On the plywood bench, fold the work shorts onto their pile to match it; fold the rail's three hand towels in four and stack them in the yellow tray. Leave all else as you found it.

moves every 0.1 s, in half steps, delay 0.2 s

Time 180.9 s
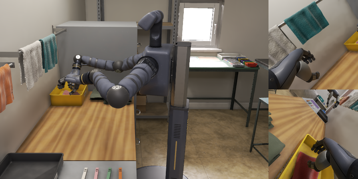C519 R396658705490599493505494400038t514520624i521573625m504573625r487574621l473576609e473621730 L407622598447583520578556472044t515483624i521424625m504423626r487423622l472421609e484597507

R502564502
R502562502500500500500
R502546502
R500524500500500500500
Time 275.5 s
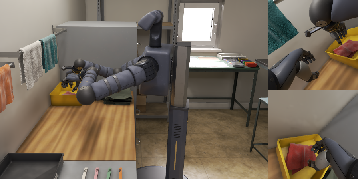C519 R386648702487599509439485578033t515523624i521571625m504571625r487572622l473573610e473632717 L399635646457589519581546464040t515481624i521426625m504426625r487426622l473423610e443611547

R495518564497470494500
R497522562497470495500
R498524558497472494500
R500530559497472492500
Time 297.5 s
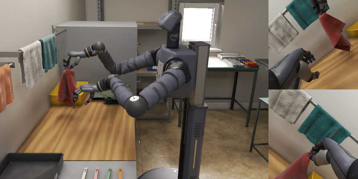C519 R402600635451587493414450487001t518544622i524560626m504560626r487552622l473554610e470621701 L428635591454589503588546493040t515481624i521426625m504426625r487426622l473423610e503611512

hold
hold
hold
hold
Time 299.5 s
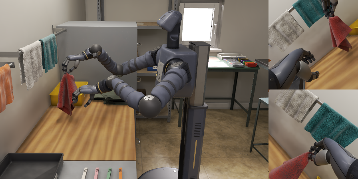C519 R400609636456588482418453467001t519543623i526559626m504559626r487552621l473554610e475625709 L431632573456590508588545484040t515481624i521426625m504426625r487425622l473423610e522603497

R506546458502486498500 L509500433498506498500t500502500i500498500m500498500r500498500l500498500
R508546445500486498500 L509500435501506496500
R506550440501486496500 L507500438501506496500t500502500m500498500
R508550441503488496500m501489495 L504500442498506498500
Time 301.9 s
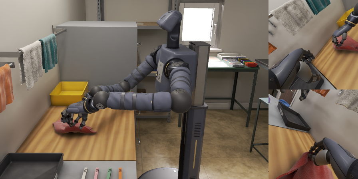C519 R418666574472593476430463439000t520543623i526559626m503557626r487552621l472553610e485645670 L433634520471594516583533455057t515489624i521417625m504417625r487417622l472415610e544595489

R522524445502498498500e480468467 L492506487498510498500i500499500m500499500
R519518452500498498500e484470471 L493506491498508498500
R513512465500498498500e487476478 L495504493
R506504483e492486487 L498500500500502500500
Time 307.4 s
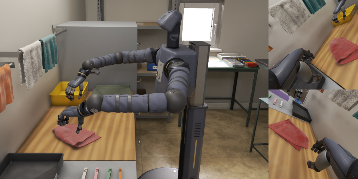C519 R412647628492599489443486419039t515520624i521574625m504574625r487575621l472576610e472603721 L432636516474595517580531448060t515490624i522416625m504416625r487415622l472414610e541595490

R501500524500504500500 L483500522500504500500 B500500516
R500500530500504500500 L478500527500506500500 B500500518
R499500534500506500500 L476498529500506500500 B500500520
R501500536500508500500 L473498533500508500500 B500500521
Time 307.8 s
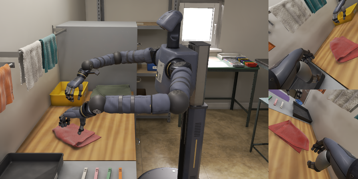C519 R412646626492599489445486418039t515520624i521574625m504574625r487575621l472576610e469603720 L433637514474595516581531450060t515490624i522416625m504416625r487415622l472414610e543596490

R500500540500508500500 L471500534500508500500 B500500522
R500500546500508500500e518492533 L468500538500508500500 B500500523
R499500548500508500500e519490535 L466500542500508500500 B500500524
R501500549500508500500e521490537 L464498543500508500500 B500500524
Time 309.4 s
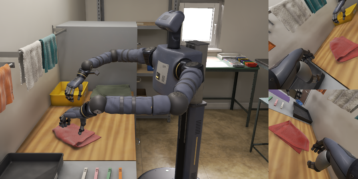C519 R412646626492599488444486418039t515520624i521574625m504574625r487575621l472576610e465599723 L433637514474595517581531450060t515490624i522416625m504416625r487415622l472414610e542599495

R499500518 L488500514500502500500
R500498514500502500500 L490498511500502502500
R501498510500502500500 L493498509500502502500
R501500508 L495500507500502500500
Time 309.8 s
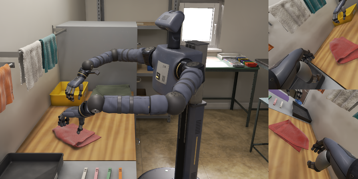C519 R412647628492599488443486419039t515520624i521574625m504574625r487575621l472576610e466599725 L432637516474595517580531448060t515490624i522416625m504416625r487415622l472414610e540600496

hold
hold
hold
R500502498 L505502509500494498500t500499500i499501500r500501500
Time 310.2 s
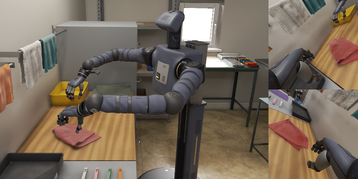C519 R412647630492599488443486419039t515520624i521574625m504574625r487575621l472576610e467599726 L430636517474595517579531447060t515490624i522416625m504416625r487415622l472414610e539600497

R501504494 L511504520498486498500r500502500l500502500
R501506490502500498500 L518508533499476496500t500493500i500504500m500502500
R500506488t500501500r500499500 L520512541499470494500t500497500i500503500m500503500r500503500
R500508486 L522514545499468494500t500494500i500503500m500502500l500502500
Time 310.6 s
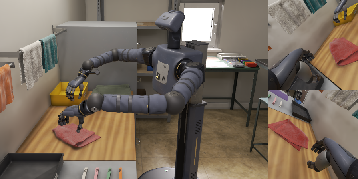C519 R412647629492599489443486419039t515520624i521574625m504574625r487575621l472576610e467599726 L431637519475595516582530451059t515490624i521416625m504416625r487416622l472414610e541599496

R500512486502500498500l500499500 L522514547499468494500t501487499i500507500m500504500r500503500l500503500
R500512486t501505500i500498500m500498500 L520516547499468494500t500497500i500502500m500501500
R500512484t500499500i500501500m500499500 L518518547499468494500t500491499i500506500m500504500r500503500l500503499e492480501
R501514482502500500500t500504500i500498500m500498500e495508493 L518520545499466494500t499505500i500499500e487494504
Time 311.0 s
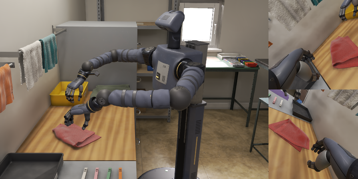C519 R412649626493599490442488419039t515521624i521574625m504574625r487574621l472576610e464600722 L436640529476597508593525473043t516479624i521423625m504420625r487420622l473418610e545591493

R500514484502500498500t500498500i500499500m500499500r500499500e490504484 L516518543499466496500t499503500i500501500m500504500r500503500l500502500e481508505
R501514482502500498500i500499500 L514520542501466496500l500501500
R501514482502500498500t500498500 L514520542501466494500t500500501i500502500m500503500r500503500l500503500
R501514482 L512520542499466494500t501494500i500503500m500501500
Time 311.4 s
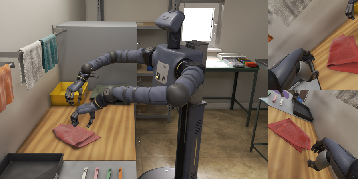C519 R412652623494599491442489419034t515523624i521573625m504572625r487574621l472576610e462601720 L440644538479598502597521493042t515481624i521424625m504423625r487422622l473421609e543590494

R501516482502500498500l500499500 L512522542499468494500t500498500i500502500m500502500r500502500l500502500
R499516480t500505500i500498500m500498500 L512522544501468494500t500493499i500503500m500503500
R499514476502500498500t500501500i500499500m500499500r500499500l500499500 L512522544501468494500t500501500i500499500m500499500r500502500l500501500
R500514474504500499500t500505500i500498500m500498500 L513524548503468494500t500496500i500502500m500501500l500501500e448516537
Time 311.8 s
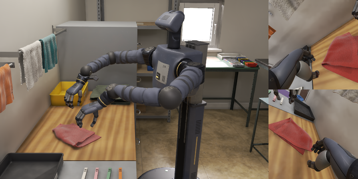C519 R412655619495600493442492419036t515521624i521572625m504572625r487573621l472575610e460603715 L443649547483599497597517520037t515478624i521427625m504426625r487425622l473424609e533596500

R500514472504498499500t500499500i500501500m499500500r500499500l500499500 L513524550503468492500t500502500i500499500r500502500l500502500e448512539
R500516472502498498500i500500501m500501500 L511526548503468492500t500496500i500503500m500502500
R500518474502500498500m500501500r500499500l500499500 L510530544503468494500t500501500i500501500m500502500r500502500l500502500
R499522476502500498500i500499500 L509532540503468494500t500497500i500502500m500501500
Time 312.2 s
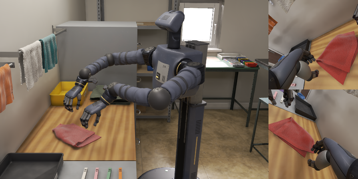C519 R412658613497600496443494418032t515524624i521571625m504570625r487572621l472574610e457605709 L446654558489599496590512542034t515476624i521427625m504427625r487427622l473425609e522600508

R499526480504500499500i500498499l500499500 L508536531503468492500t500502500m500502500
R500534486i500499499m500499500 L505544521503472494500l500501500
R501542492502498498500 L503552510501478496500
R502546498 L499552504501486496500e491524519
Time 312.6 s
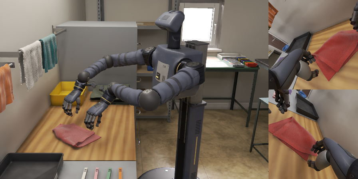C519 R412664608498600498443497418033t515523624i521570625m504571625r487571621l472573610e455608704 L448662565494600496578507563031t515475624i521429625m504429625r487429622l473427609e515606517

R500542500 L500546500e496518512
R500528500 L500528500500500500500e501514504
Le500504502
hold
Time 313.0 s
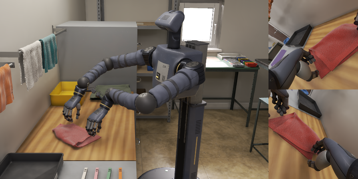C519 R412673608499600499444498417032t515523624i521570625m504570625r487571621l472573610e455611702 L448672566497600496572505569032t515477624i521430625m504430625r487429622l473427609e514611520

L502500500
hold
hold
R503502505502502498500
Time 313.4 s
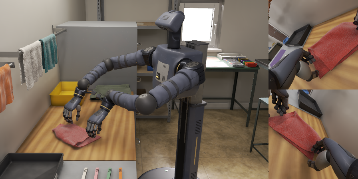C519 R412673608499600498444498417032t515523624i521570625m504570625r487571621l472573610e455611702 L448673566496600496572505569032t515477624i521430625m504430625r487429622l473427609e514611520

R507504511505502497500 L502500502
R508508513507500495500 L504502503
R507510511509500493500 L503504505
R501512504509500495500 L502506502502500500500
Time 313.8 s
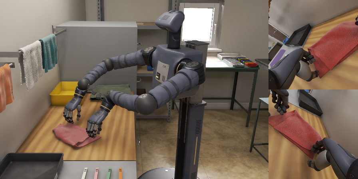C519 R413674610501600501443502418032t515523624i521570625m504570625r487571621l472573610e455611703 L448673567496600496572505569032t515477624i521430625m504430625r487429622l473427609e514611520

R496510497505500497500 L502506500
R493508491503500496500 L502506498
R490504486 L500506500
R486502482 L500506500
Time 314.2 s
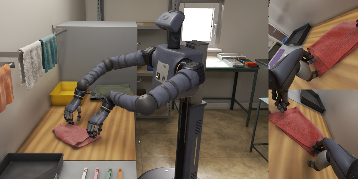C519 R413676610504600505443507418032t515523624i521570625m504570625r487571621l472573610e455611701 L449674567496600497572505569032t515477624i521430625m504430625r487429622l473427609e514612520

R484500482 L500504500
R484500482 L500504500
R484500482
R484500482 L500502500
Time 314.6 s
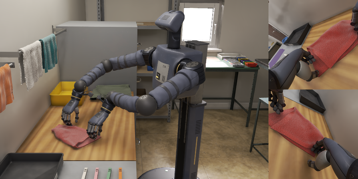C519 R410677606505600506443508418032t515523624i521570625m504570625r487571621l472573610e453612695 L449675567496600497572505569032t515477624i521430625m504430625r487429622l473427609e514612520

R486500484 L500504500
R488500486
R490500488500500502500e496494487 L500504500
R495500493495500505500 L500504500
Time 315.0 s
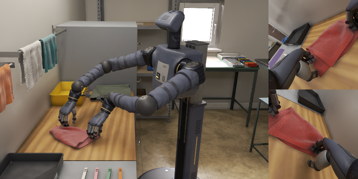C519 R407677603505600506443508418032t515523624i521570625m504570625r487571621l472573610e452613691 L449676567496600497572505569032t515477624i521430625m504430625r487429622l473427609e514613520

R500500500489500509500 L500506500
R503502505486500510500
R503502505487500508500 L500504502
R504500503491500505500
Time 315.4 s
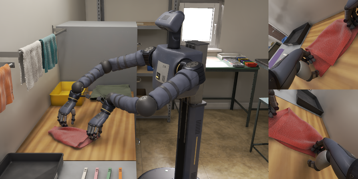C519 R406677602499600500443499418032t515523624i521570625m504570625r487571621l472573610e453613693 L449677567496600497572505569032t515477624i521430625m504430625r487429622l473427609e514613520

hold
hold
hold
hold
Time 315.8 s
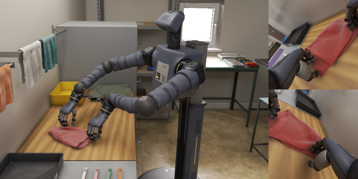C519 R406677602497600496443495418032t515523624i521570625m504570625r487571621l472573610e454614696 L449677567496600497572505569032t515477624i521430625m504430625r487429622l473427609e514614521

L501496504498496500500
L501494508498492500500
R500500500 L498494512500490500500
L498498514500490500500
L498504512500490500500
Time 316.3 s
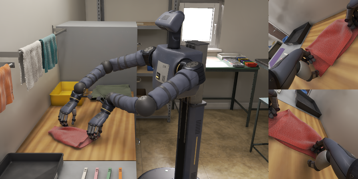C519 R406677602497600496443495418032t515523624i521570625m504570625r487571621l472573610e454614695 L449676568496600496570505571032t515477624i521430625m504430625r487429622l473427609e513614523

L497506510500492500500
R500500500 L499504504500494500500
L500502502
hold
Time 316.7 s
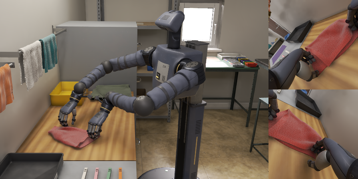C519 R406677602497600496443495418032t515523624i521570625m504570625r487571621l472573610e454614695 L448677570497600496565505576032t515477624i521430625m504430625r487429622l473427609e511615526

hold
hold
hold
L500502500
hold
hold
L500502500t500500501
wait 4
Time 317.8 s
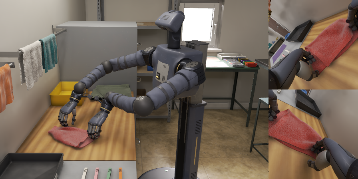C519 R406677602497600496443495418032t515523624i521570625m504570625r487571621l472573610e454614695 L448677570497600496564505576032t515476625i521430625m504430625r487429622l473427609e511616526

R497500495505498497500 Lt500501500
R495500493509496495500
R491498489511494493500
R490498484511494493500
R490498482509496495500
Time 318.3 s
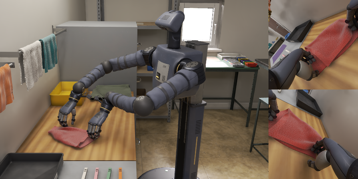C519 R406677602500600500445500417032t515523624i521570625m504570625r487571621l472573610e452613692 L448677570497600496565505576032t515476625i521430625m504430625r487429622l473427609e511616526

R492500483
R490500484 Lt500501499
R490500484
R490500484i500501501
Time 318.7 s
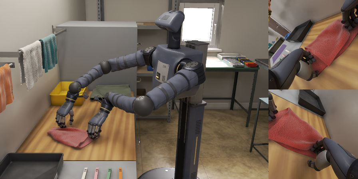C519 R404677598503600505447506416032t515523624i521570625m504570625r487571621l472573610e451612686 L448677570497600496564505576032t515476625i521430625m504430625r487429622l473427609e511616526

R492500487498500500500
R493500493495500503500 L500502500r500503500l500502500
R499502496491500507500 Lt501495500i500503500m500502500r500506500l500505500
R500502500489500507500 Lt501489498i500506499m500503499l500505500
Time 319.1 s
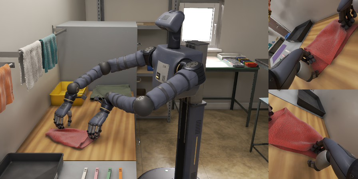C519 R402677595503600504447505416032t515523624i521570626m504570625r487571621l472573610e451613683 L448678570497600496564505576032t515477624i521430625m504430625r487429622l473427609e511616526

R500502502489500507500 Lt501486497i500507498m500504499
R500502500491500505500 Lt500492498i500505499r500503500l500503500
L500502498t500499500i500501500l500503500
Lt500504502i500499501r500503500l500503500
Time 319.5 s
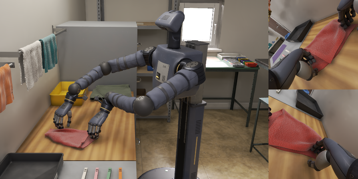C519 R401677595498600497447497415032t515523624i521571626m504570625r487571621l472573610e452614686 L448678570497600496564505576019t516468622i521435624m504433624r487435622l473432609e511616526

L500502500t500505502m500500501
Lt499505502l500502500
Lm500501501r500502500
Ll500502500
R500496500502500498500 L502504500
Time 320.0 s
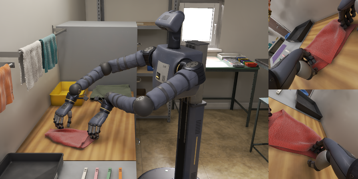C519 R401677595497600495447495416032t515523624i521571626m504570625r487571621l472573610e452615687 L448678570497600496564505576019t515469623i521436625m504435625r487439622l473437609e511616526

R500492498506498497500 Lm500501500r500501500
R497492495511494493500 Ll500501500
R495494491511490493500 L502502500
R494498487509490495500
R494500485506492497500 L500504500
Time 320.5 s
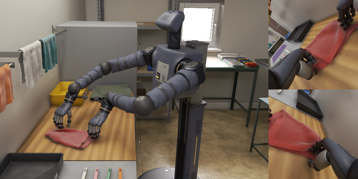C519 R401676594501600501449501414033t515523624i521571626m504570625r487571621l472573610e451613683 L448678570497600496564505576018t515469623i521435625m504435625r487440622l473438609e511616526

R492500485504494499500
R492500483
R492500483500500500500
R492500483
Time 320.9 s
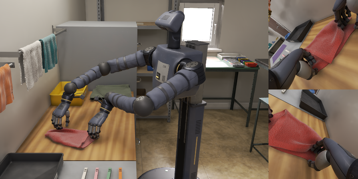C519 R400676591502600505454506411033t515523624i521571626m504570625r487571621l472573610e450613677 L448678570497600496564505576019t515469624i521435625m504436625r487440622l473438609e511616526

R492500487 L502502500
R496500487
R495500493495498503500
R499500496491496505500e502504512 L500504500
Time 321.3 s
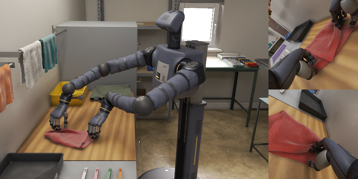C519 R399676588503600505454505411033t515523624i521571626m504570625r487571621l472573610e450613673 L448678570497600496564505576019t515469624i521435625m504436625r487440622l473438609e511616526

R500504500487496506500
R500506500487496506500
R500506502492498503500
hold
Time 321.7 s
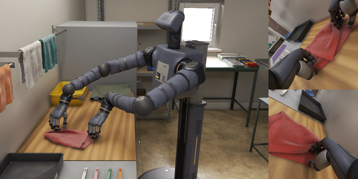C519 R398676587499600499456499410033t515523624i521571626m504570625r487571621l472573610e450614675 L448678570497600496564505576019t515469624i521435625m504436625r487440622l473438609e511616526

R500500500
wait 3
R500502500 Lt500503500r500499500l500498500
R500504498 Lt500503501i500499501m500498500r500495500l500495500
L502506500i500498501r500493500l500493500
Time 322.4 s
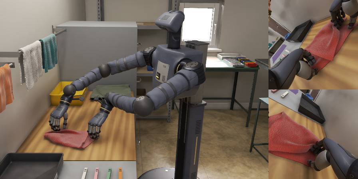C519 R398677587498600496457495410033t515523624i521571626m504570625r487571621l472573610e451615677 L448678570497600496564505576019t515469624i521435625m504436625r487440622l473438609e511616526

R500504500 Lt500503501
R500504500 Lt500504501m500498501
R498504500t500503500i500498499m500498500r500498500l500498500 L500508500t500503501i501500500m500500501r500501500l500501500
R500506500t501509498i500493498m500497499r500493500l500493500 Ll500501500
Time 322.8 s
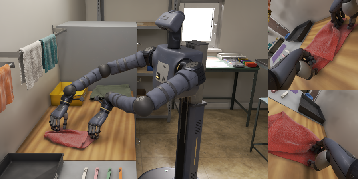C519 R398677587498600496457495410033t515523624i521571626m504570625r487571621l472573610e451616676 L448678570496600496564505576020t515469624i521435625m504435625r487434622l473432609e511616526

R500506500t502519495i500488497m500495498 Lt500503501
Rt502524493i500486497m500493498r500495500l500495500 Lt500504501
Rt501516495i500491498m500495499r500497500l500497500
R498504500t500503500i500497500r500496500l500496500 Li499501500
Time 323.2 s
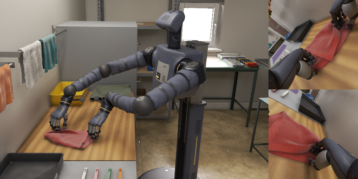C519 R398678587498600496457495410013t516536621i521561623m504566624r487565621l472567610e451616676 L448678570496600496564505576020t515470624i522435625m504435626r487435622l473432609e511616526

Rt499498502i500499501m500499501r500496500l500496500 L502506500m500501500
R498504500t499495502i500500501r500496500l500496500 Lt500504501
R498506500t499494502r500497500l500497500 Lt500505501
Rt499495502m500499501r500497500l500497500 L500508500
